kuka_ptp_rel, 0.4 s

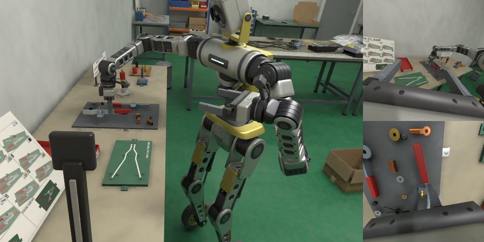R joints 79 67 -93 96 -96 77 -130, 436 -367 68, 0 -1 -100, 35 94 0, 24. L joints 3 33 40 129 -63 84 -30, 332 241 346, 41 -91 -7, -91 -41 2, 110. Torso joints 463. Base. Camera 802 756 648, -51 -72 -48, -83 55 6

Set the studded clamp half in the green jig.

R: PTP_REL {A1 -0.62, A2 -10.98, A3 1.97, A4 4.19, A5 -2.23, A6 3.17, A7 37.48}
R: GRIP(0.0)
